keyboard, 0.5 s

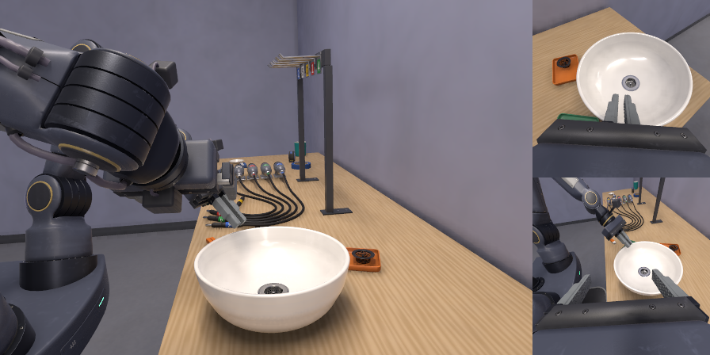R -113 121 454, 0 51 86, 100 1 -1, 110. L -76 259 722, 61 69 -39, -58 5 -81, 10. Camera 416, -1 23 97, 100 5 0

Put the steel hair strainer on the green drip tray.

R> s1 L> d40 f60 s62 i1 q13 j8
